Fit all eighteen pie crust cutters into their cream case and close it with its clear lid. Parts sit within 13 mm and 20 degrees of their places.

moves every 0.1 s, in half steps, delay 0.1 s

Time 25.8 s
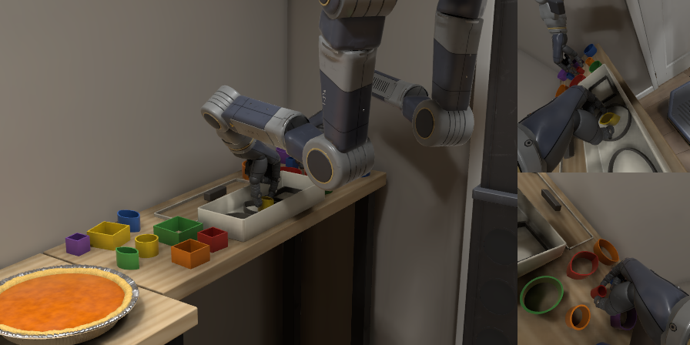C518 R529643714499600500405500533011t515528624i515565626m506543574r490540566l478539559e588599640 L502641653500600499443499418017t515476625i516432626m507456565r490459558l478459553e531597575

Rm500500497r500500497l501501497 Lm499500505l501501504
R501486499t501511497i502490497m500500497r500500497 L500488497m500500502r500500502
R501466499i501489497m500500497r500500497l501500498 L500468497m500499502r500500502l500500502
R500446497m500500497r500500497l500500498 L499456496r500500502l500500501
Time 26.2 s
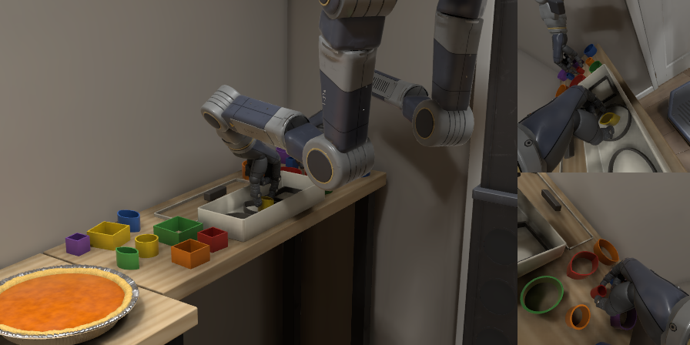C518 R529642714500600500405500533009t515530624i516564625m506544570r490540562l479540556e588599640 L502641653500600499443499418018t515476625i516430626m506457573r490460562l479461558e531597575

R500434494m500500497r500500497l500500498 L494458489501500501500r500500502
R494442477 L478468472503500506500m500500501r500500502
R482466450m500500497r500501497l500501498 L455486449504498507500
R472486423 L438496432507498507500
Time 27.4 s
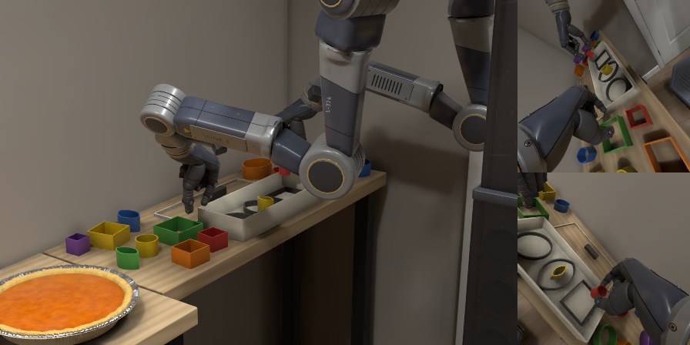C518 R512628671500600500405500533010t515530624i515565625m506545563r490543556l478542551e606599636 L467632616484598510446500416018t515476625i516430626m506456574r490460566l479461559e528598569

R447500406 L426498419507498510500
R444498406 L427498423506498509500
R441498409 L431500427504496510500
R447500418 L445504439504496510500
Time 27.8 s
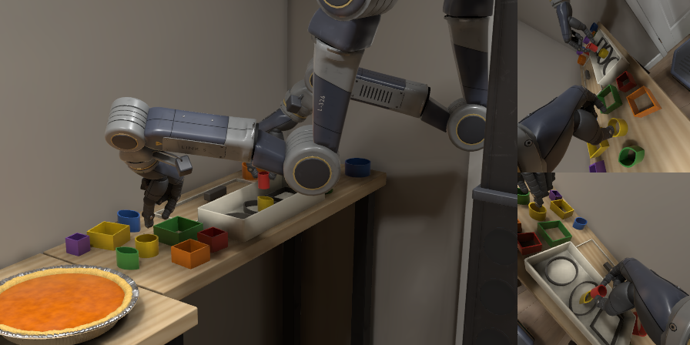C518 R500628650500600500405500533010t515530624i515564625m506545563r490543556l478542551e600600638 L450632599477596515447501415018t515476625i516430626m506456574r490460566l479461559e518596571

R455500429499498501500 L461512455504498510500
R468500447 L478518472
R482502470500500500500 L492520489
R493504484 L500514500
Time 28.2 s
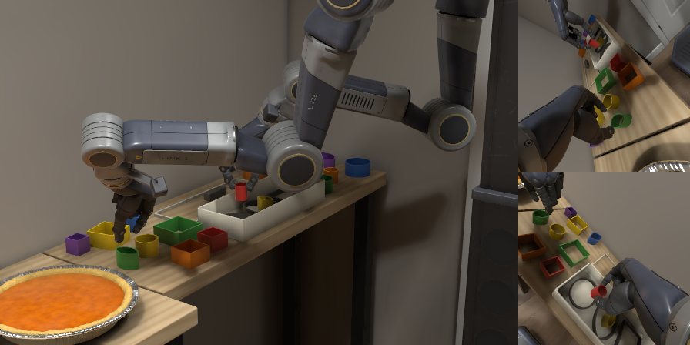C518 R489628634500600500405500532010t515530624i515564625m506545563r490543556l478542551e589599638 L440635588471594518449500414018t515476625i516430626m506456574r490460566l479461559e512595570

hold
hold
hold
hold
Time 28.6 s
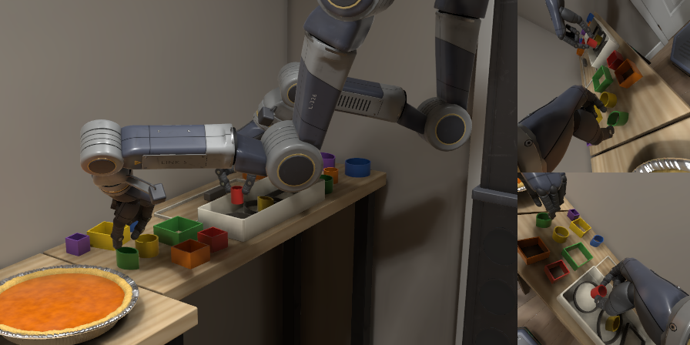C518 R488629632500600500405500532010t515530624i515564625m506545563r490543556l478542551e588599637 L440637588471594517449500414018t515476625i516430626m506456574r490460566l479461559e512594570

hold
L504498501
R503500503
hold
L503498503501500501500
hold
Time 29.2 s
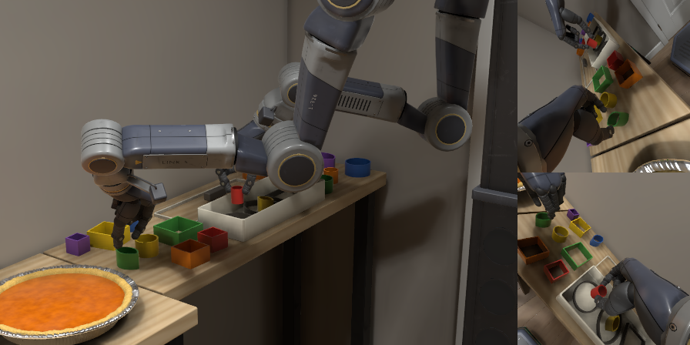C518 R488629633500600500405500532010t515530624i515564625m506545563r490543556l478542551e588599637 L440636588471594517449500414018t515476625i516430626m506456574r490460566l479461559e512595570

L503498500
R503502500 Lt500503500i499497500
R501508501 L501500499500502500500
R500514503 L501504499t500503500
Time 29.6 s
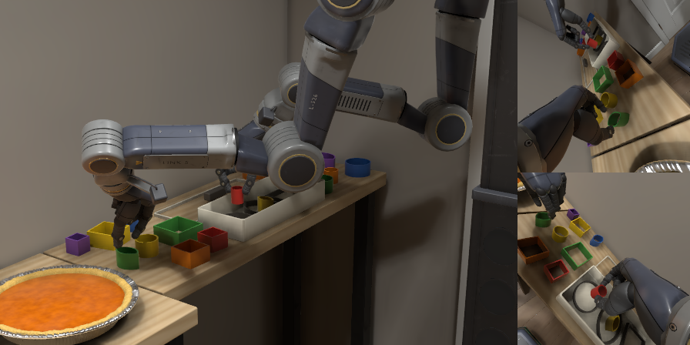C518 R488629633500600500405500532010t515530624i515564625m506545563r490543556l478542551e588599637 L440636589470594518449500414019t515477625i515429626m506456574r490460566l479461559e512595570

R500516503 L501504499500502500500e496496507
R501516501500500503500 L501506499500502500500
R503516500 L503506500500504500500
R501520499 L503512500
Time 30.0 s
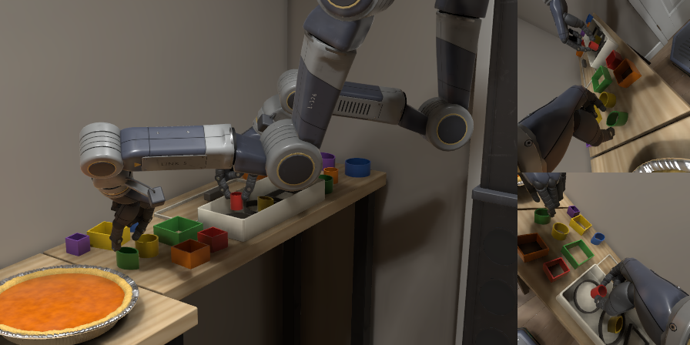C518 R488633633499600500405499532010t515530624i515564625m506545563r490543556l478542551e589599638 L440638588471594518447500415023t515480625i515427626m506456574r490460566l479461559e511594571

R501524499 L503522500
R503526500 L503524500
R503524500 L503516500
R503520500 L503508500
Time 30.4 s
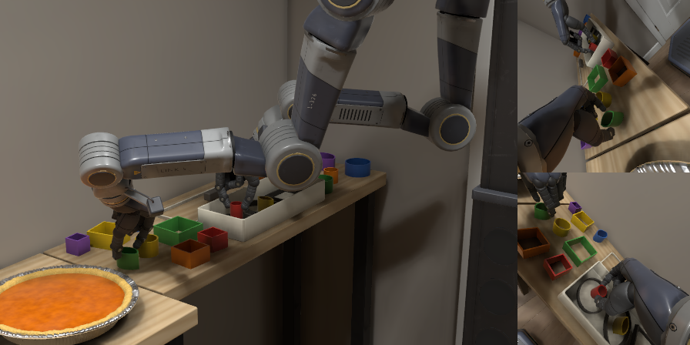C518 R488638633499600500405499532010t515530624i515564625m506545563r490543556l478542551e590599638 L440642588471594519446500416023t515480625i515427626m506456574r490460566l479461559e511594570

R503510500
R503504500
hold
R503500500
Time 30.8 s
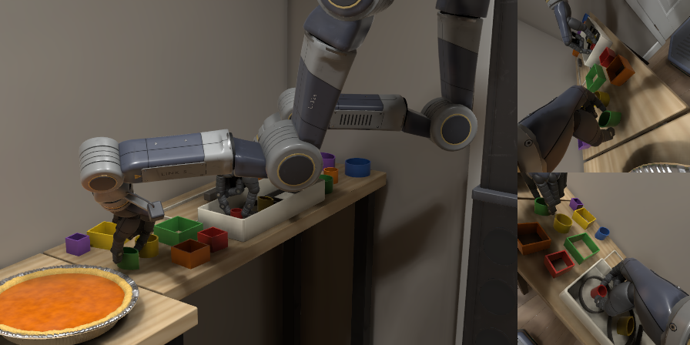C518 R488641633499600500405499532010t515530624i515564625m506545563r490543556l478542551e591599638 L440643588471594519446500416023t515480625i515427626m506456574r490460566l479461559e511594570

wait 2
Rt500505499i501494499 Lt500494500i500507500
Rt500501500i500499500
Rt500498500i500501500 Lt500494500i500508500
Rt500497500i500503500 Lt500498500
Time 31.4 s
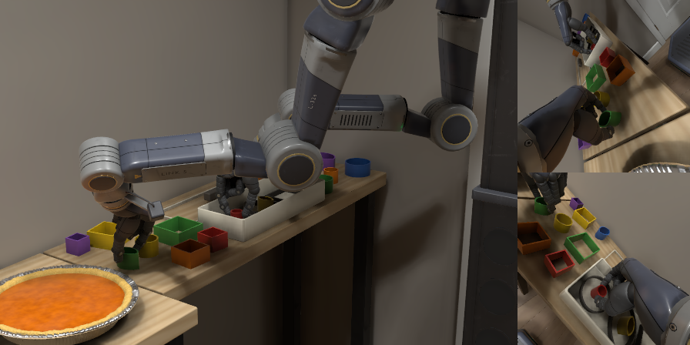C518 R488641633499600500405499532011t515529624i515565626m506545563r490543556l478542551e591599638 L440643588471594519446500416016t515476625i515432626m506456574r490460566l479461559e511594570

Rt500497500 Lt500496499i501507498m500500499
Lt501491498i502510497m500500497r500500498l500500498
Rt500498500i500501500m500499505r500498504l501498502 Lt501487496i502512496r500500497
Ri500501500m500500506r500499503l500499503 Lt501486497m500500497r500500497l501500497
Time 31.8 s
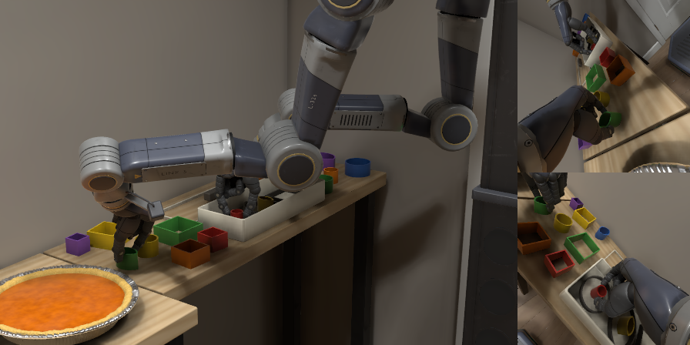C518 R488641633499600500405499532015t515526624i515568626m506545563r490543556l478542551e591599638 L440643588471594519446500416015t515476625i515435626m506456573r490460565l478461559e511594570

R503488500m500500506r500498506l500498506 L503486500t501486497i501512497m500500497r500500497
R503468500t500499500m500500502r500500504 L503464500t501487497m500500497r500500497l501499498
R504456504500502500500m500500502r500500504l500500503 L503446500m500500497r500500497l500499498
R506458511m500500502r500500502l501500502 L504434501
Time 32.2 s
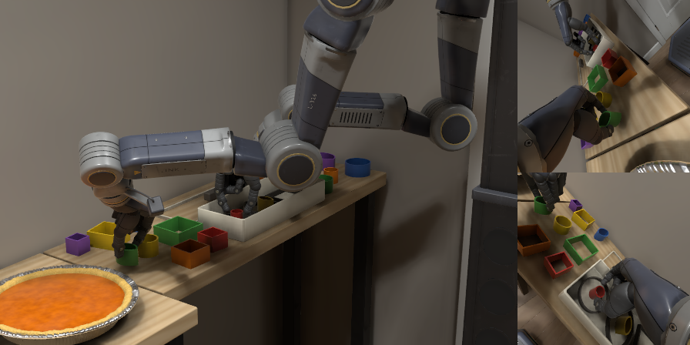C518 R488638633499600500405499532017t515525624i515569626m507544569r490541562l478539557e590599638 L440640588471594519446500416014t515474624i515435626m506456569r490460561l479460555e511594570

R514470534500506500500r500500502 L515442513m500500497r500499497l500500498
R524486564500510500500m500500502 L532466530500502500500
R533496588500514500500m500500502r500500501l500500501 L551486548m500500497r500499498l500499498
R539498599500514500500m500500502r500499501 L563494561500502500500
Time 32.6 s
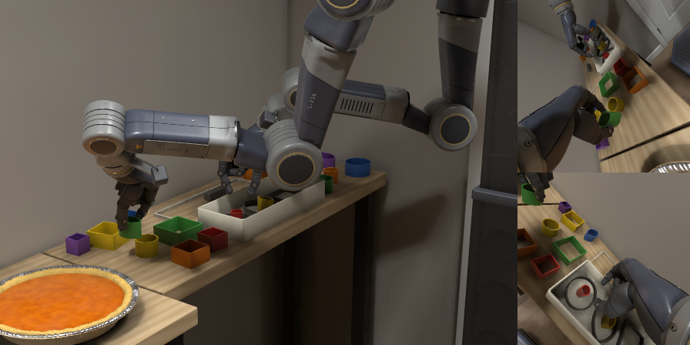C518 R490632641499600500407499537017t515524624i515569626m507544571r490541564l479539559e592600638 L443629591471594519446500416014t515474624i515435626m507456566r490459558l479460553e513595571

R540500603501512499500m500500502 L569498564500502500500m500499498r499499499l500499498
R539500602500512500500r500499501 L570500565500502500500
R536498602500514500500 L569500564
R538498603500514500500 L568500565503502500500m500500499r500499499
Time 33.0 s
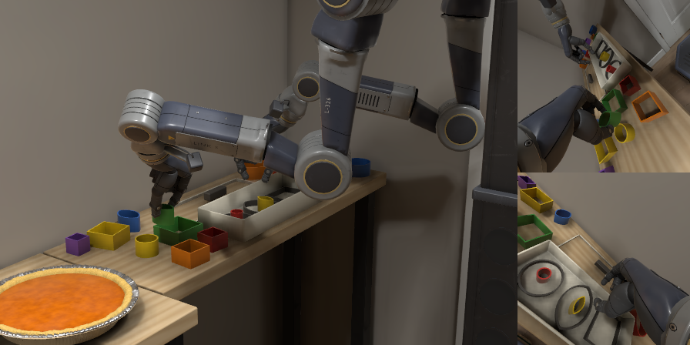C518 R498632663499600500411499545017t515524624i515569626m507544574r490540566l478539560e597600638 L457628605471594518445500417014t515474624i515435626m507455563r490458557l478458551e526598567

R538500603500514500500 L567500565503504500500
R539500602501514499500 L570498565
R538498601501514499500 L570498565500502500500
R536498602500514500500 L569500564500502500500
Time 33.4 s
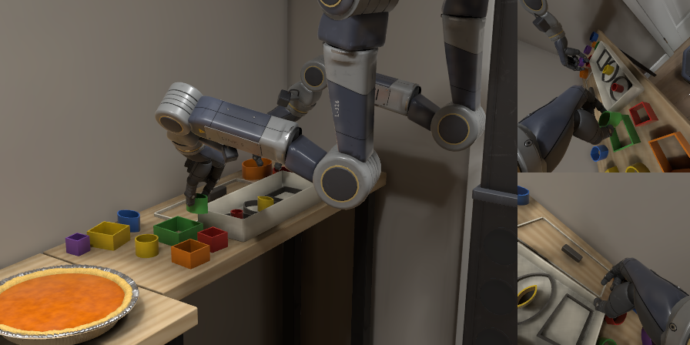C518 R506632686500600500416500555017t515524624i515569626m507544574r490540566l478539560e595600638 L472628620472594520443500418014t515474624i515435626m507455562r490457556l478458551e534600560

R538500603500514500500e459498507 L569500564
R538500601500514500500 L569500564501502499500
R535498595501512499500 L569498564501504499500
R535498595501514499500 L568498563
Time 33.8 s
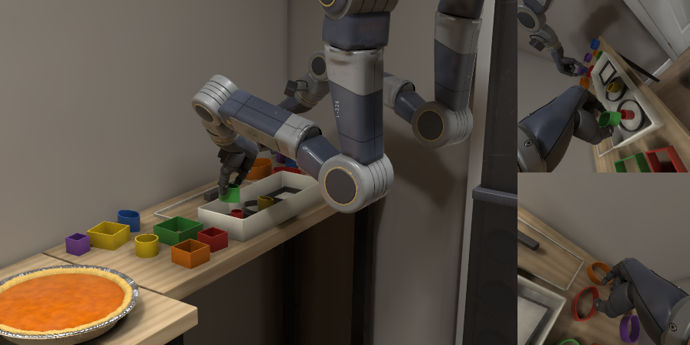C518 R513632708500600499422500563017t515524624i515569626m507544574r490540566l478539560e587599640 L487628635472594520442500418014t515474624i515435626m507455562r490457556l478458551e536600556

R531502579501512501500 L562500560501502501500
R522510557501510501500 L553500551
R514516531501508499500 L541500536
R506518511 L525502520500502500500
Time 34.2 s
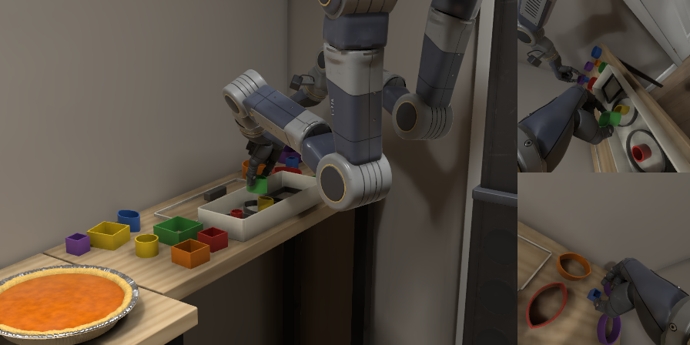C518 R519633726500600499428500570017t515524624i515569626m507544574r490540566l478539560e579597645 L500629648472594520441500419014t515474624i515435626m507455562r490457556l478458551e535600557

R503514500 L513504507
R501506499 L504502501
hold
hold
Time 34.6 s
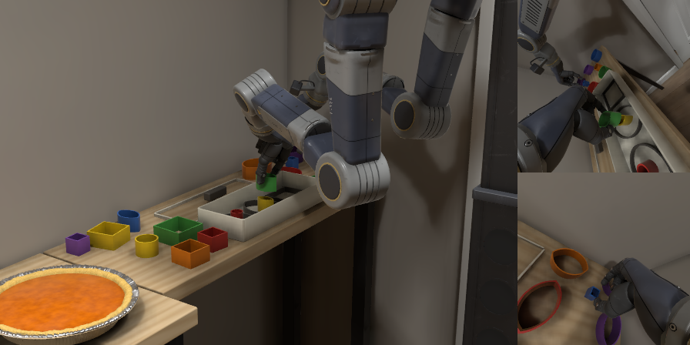C518 R520636728500600500429500571017t515524624i515569626m507544574r490540566l478539560e579597646 L503629652472594520440500420014t515474624i515435626m507455562r490457556l478458551e535600558

hold
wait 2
R500498494 L499498496
hold
hold
